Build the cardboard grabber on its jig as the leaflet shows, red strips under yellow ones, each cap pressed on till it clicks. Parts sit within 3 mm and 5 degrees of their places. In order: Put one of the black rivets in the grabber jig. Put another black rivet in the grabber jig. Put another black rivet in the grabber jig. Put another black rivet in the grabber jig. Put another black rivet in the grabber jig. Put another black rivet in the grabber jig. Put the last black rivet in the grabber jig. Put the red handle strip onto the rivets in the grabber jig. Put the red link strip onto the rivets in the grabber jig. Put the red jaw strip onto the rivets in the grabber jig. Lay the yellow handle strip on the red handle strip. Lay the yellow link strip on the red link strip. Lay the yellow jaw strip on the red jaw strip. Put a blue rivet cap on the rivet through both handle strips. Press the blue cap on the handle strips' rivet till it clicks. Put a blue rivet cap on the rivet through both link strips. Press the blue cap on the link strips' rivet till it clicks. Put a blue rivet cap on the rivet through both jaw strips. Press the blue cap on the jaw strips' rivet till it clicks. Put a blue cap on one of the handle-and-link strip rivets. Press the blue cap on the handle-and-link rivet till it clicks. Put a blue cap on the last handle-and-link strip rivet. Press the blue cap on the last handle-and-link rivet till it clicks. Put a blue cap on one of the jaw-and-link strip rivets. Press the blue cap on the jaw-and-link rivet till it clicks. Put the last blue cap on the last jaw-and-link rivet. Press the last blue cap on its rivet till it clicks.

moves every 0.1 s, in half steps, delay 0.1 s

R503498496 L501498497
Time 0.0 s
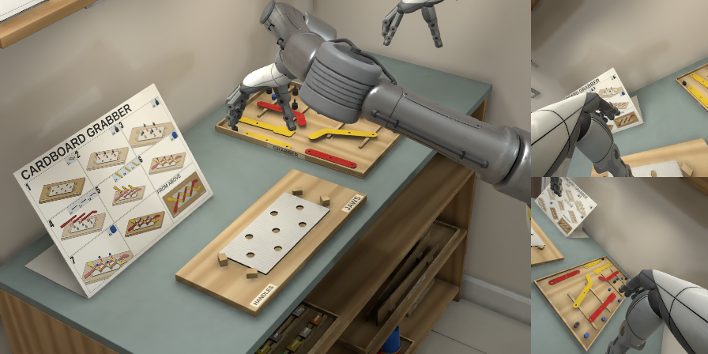C536 R577730707500600500404500530104t509490633i525612635m507613635r489613631e673632683 L489729620500600500595500470104t509510633i525388635m506387635r489387631e522657527

Ri499500500m500498500
Ri497500500m499479498r500489501
Ri494500500m498453484r499455493
Ri493500499m500441458r499436468
Rm501457453r500445443
Rm502481465r501474448
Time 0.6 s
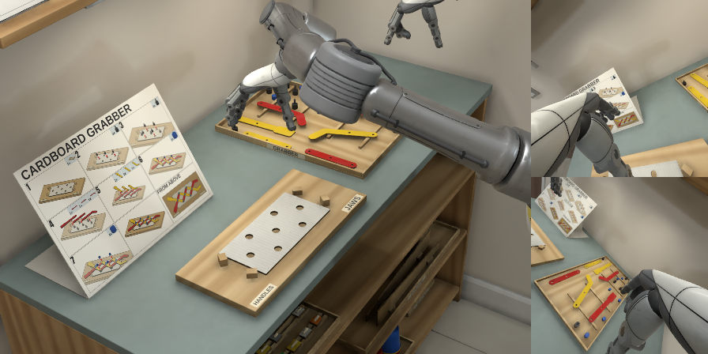C536 R578730707500600500404500530078t509490633i518612634m505557608r488557614e673632682 L489729620500600500595500470104t509510633i525388635m506387635r489387631e522657527

Rm501496486r501494475 L503498496
Ri499500500m500498493r501499493
Rm500499495r501500497
Rm500500496 B501501501
B508505508
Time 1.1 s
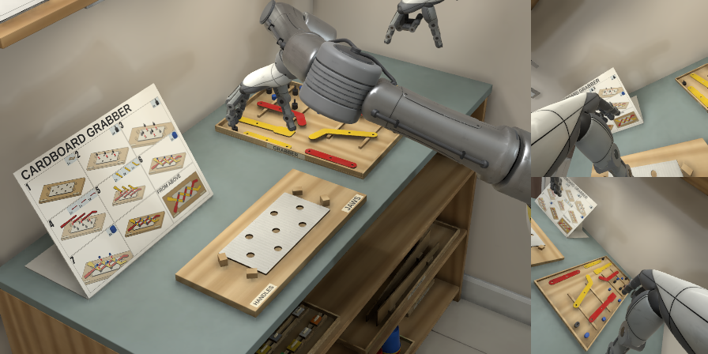C536 R578730707500600500404500530073t509490633i516612634m506547581r489543573e673632682 L489729620500600500595500470104t509510633i525388635m506387635r489387631e522657527

Rr500500499 B520512521
B533519534
R487498493 B542525543
B546528547
B545528546
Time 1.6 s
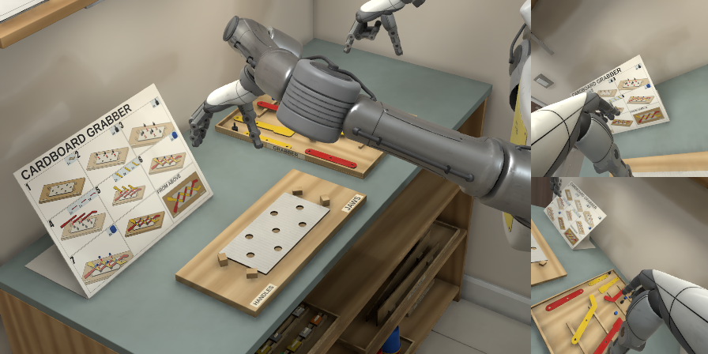C536 R547730695500600500402500520074t509490633i516612634m507547580r490543571e648632681 L467729599500600500598500480104t509510633i525388635m506387635r489387631e511657513

B538524540
B528517529
B514508516
hold
hold
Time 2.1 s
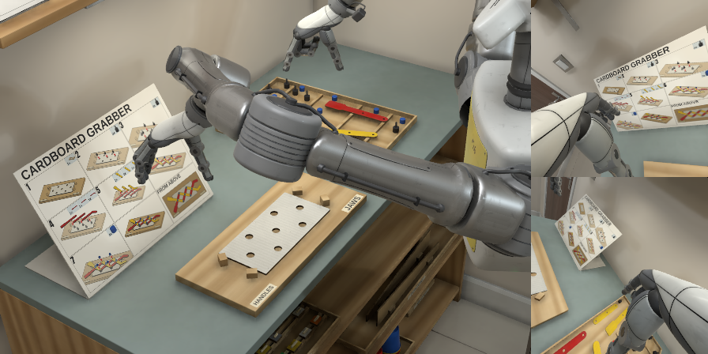C536 R516730678501600500400501509074t509490633i516612634m507547580r490543571e616632675 L447729575500600500600500491104t509510633i525388635m506387635r489387631e499656492

hold
hold
hold
hold
hold
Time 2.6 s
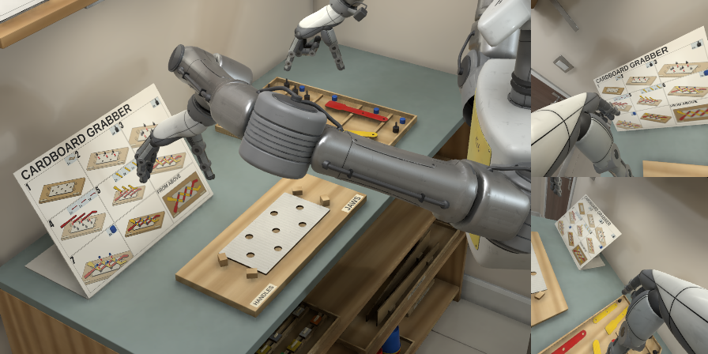C536 R517730679501600500400501509074t509490633i516612634m507547580r490543571e615632675 L448729576500600500600500491104t509510633i525388635m506387635r489387631e499657492

hold
R504516500t500503501i500497501 L513498482500496500500
R501536497t501506501i500491502 L521500459500494500500
R502556495t501509500i500488501 L530500435500490500500
R502566495t502510500i500487500 L539498421500486500500
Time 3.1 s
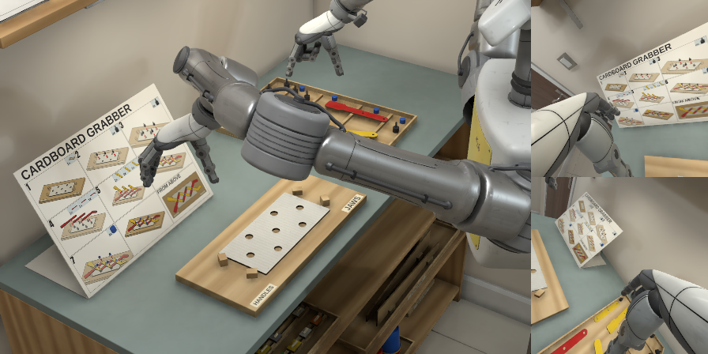C536 R517735679500600500400500509066t509494634i516606635m507547580r490543571e613633676 L451729571500600500600500493104t509510633i525388635m506387635r489387631e500656489

R505574497t502510500i500489500 L548496409500484500500
R504576500t502510500i500490500 L552496405499484498500
R503568498t502510500i500490500 L554498399499482498500
R503558498t502511500i500489500e468534529 L553498398499482498500
R503544498t502511500i500489500 L553498398499482498500
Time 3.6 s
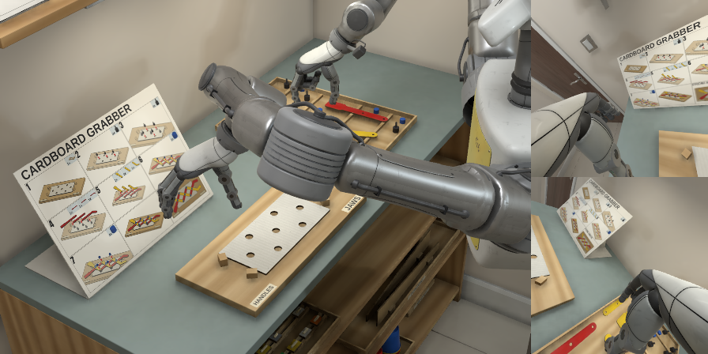C536 R517754679500600500400501509042t512510634i516588635m507547580r490543571e602640684 L462729548499600501600500508104t509510633i525388635m506387635r489387631e506651470

R504532500t502510500i500489500 L556498398499482498500e542486427
R503516498t501509500i500489500 L554498399499482498500e546488426
Rt501507500i500489500 L554498399499484498500e550494425
Rt501507500i500489500 L553498398499482498500
R501496497t501508500i500494500 L554498399499482498500
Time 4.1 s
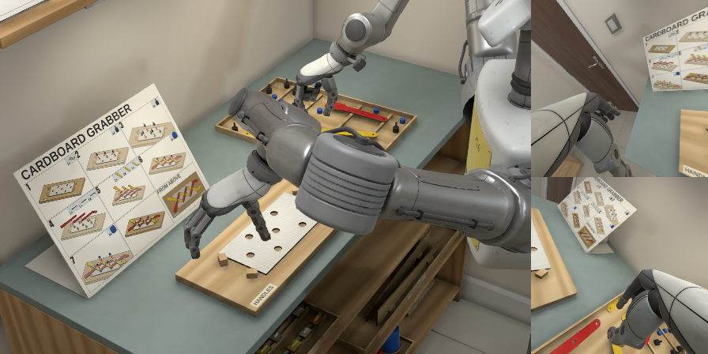C536 R517760679500600500400500509020t514523634i516572636m507547580r490543571e599645688 L476729522500600501597500523104t509510633i525388635m506387635r489387631e518648450

Rt501510500i500496500 L553500398499482498500
Rt500504499i501493498 L554500399499482498500
Rt502521493i505475490m500500498r500501498 L554498399497482499500
Rt500500501i500501500m500500501r499500500 L552498400497484499500e581518428
Rt500499501i498507502m500500501 L553498398499484498500e593524428
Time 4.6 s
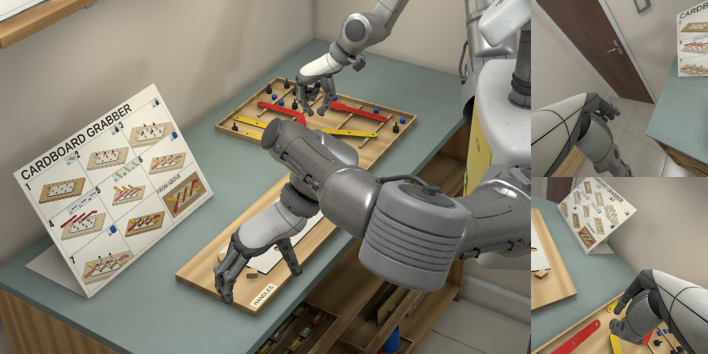C536 R517760679500600500400500509000t517539631i520553631m507547579r489544570e599645688 L489729497499600501593500538104t509510633i525388635m506387635r489387631e535651429

Rt498495502i496509503m500500501r500500501 L554498399499482498500
Rt501519493i502483493m500500498r500500498 L554500399499482498500
Rt500501501i499502501m500500499r501500500 L554500399499482498500
L554500399499482498500
Rm500500501 L552498400499482498500
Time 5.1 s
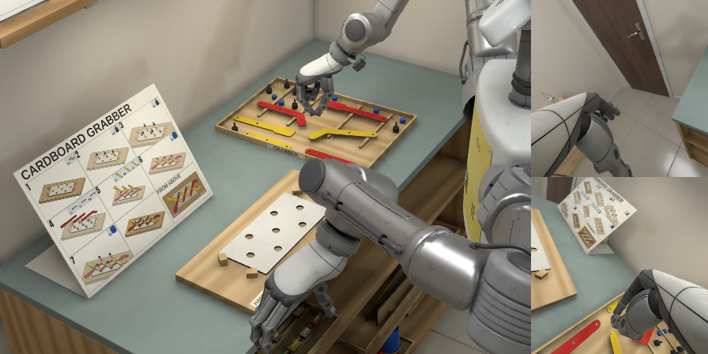C536 R517760679500600500400500509000t517541633i518558634m507547579r489543570e599645688 L502729471500600501586500551104t509510633i525388635m506387635r489387631e562661410

Rr500500501 L552498400497482499500
L552498400497482499500e622574476
L551498406499484498500e616578486
L547500412499484498500
L542500424499486498500
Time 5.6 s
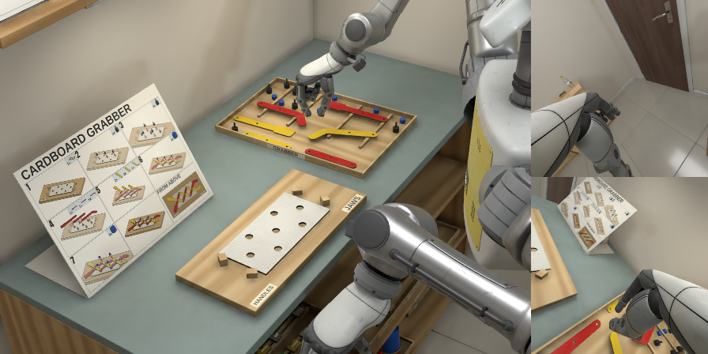C536 R517760679500600500400500509005t516536635i517565636m507547580r490543571e599645688 L515729446500600501577499564104t509510633i525388635m506387635r489387631e594680401

L534498438498488501500
L526498451498492501500
L519498464498494501500
L512498480
L506498494499498498500
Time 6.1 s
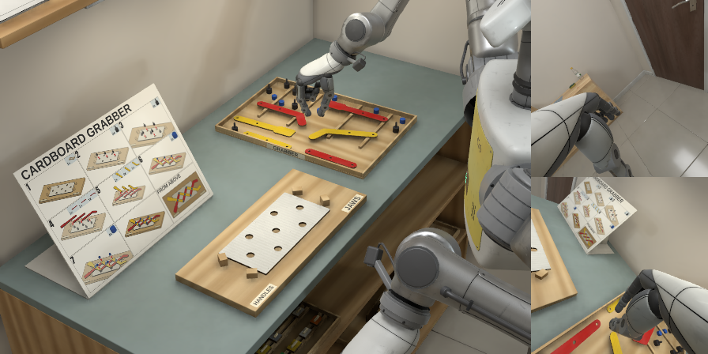C536 R517760679500600500400500509005t516536635i517565636m507547580r490543571e599645688 L521729433500600501572500570104t509510633i525388635m506387635r489387631e612689403

L503500501
L501500502500500500500
hold
hold
hold
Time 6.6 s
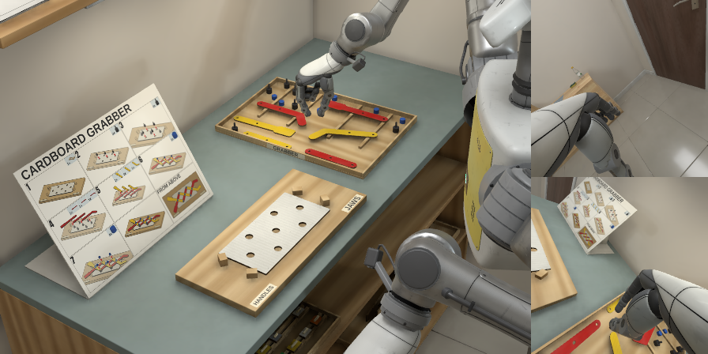C536 R517760679500600500400500509005t516536635i517565636m507547580r490543571e599645688 L522729433500600500571499570104t509510633i525388635m506387635r489387631e613690404

hold
L502498499
R504498500
hold
L504498500
R502498499
hold
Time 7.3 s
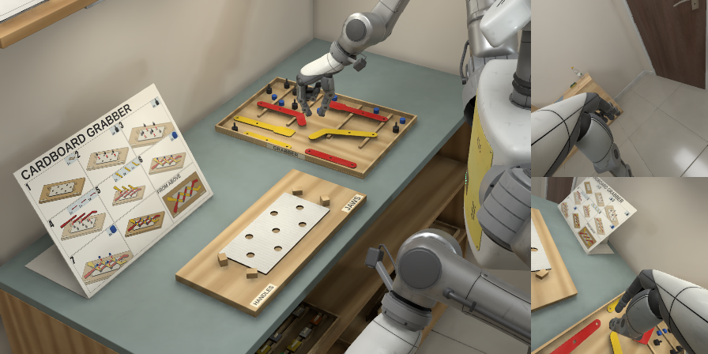C536 R517760679500600500400500509005t516536635i517565636m507547580r490543571e599645688 L522729433500600501571499570104t509510633i525388635m506387635r489387631e613690404

R500496500 L500496500
R500490500e497490499 L500490500e495496498
R503478501e498480501 L502480499e496486497
R503468501e498470501 L504470500e500472500
R503460501e500462500 L504460500e500460500
R503452501e503456496 L503450501e497456499
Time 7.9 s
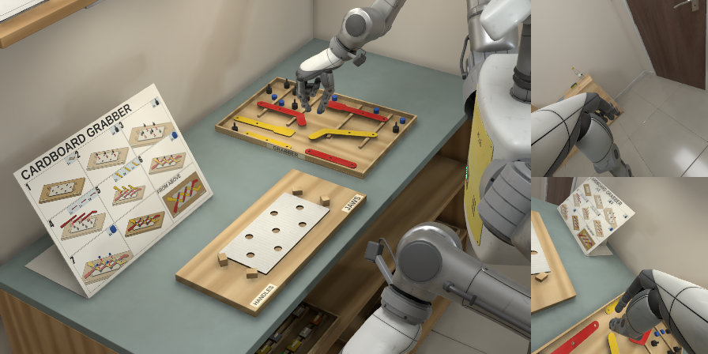C536 R517756679500600500400500509005t516536635i517565636m507547580r490543571e599641688 L522725433500600501571499570104t509510633i525388635m506387635r489387631e613687403

R502444499e506450494 L502444499e495454498
R502450499e503454496 L502450499e497456499
R502456499e500458500 L502456499e497456499
R503458501e498458501 L503458501e497458499
R503456501e498456501 L503456501e497456499
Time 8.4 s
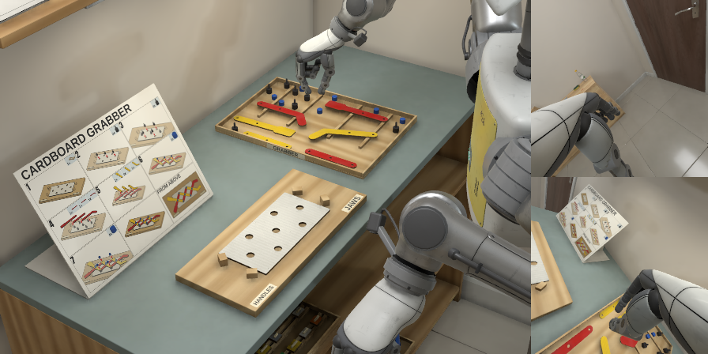C536 R517743679500600500400500509005t516536635i517565636m507547580r490543571e600629687 L522713432500600501571499570104t509510633i525388635m506387635r489387631e613676403

R503454501e498456501 L503454501e500454500
R502452499e500456500 L502454499e498452501
R502454499e498456501 L502456499e497454499
R502456499e498456501 L502456499e497454499
R503454501e500456500 L503454501e498454501
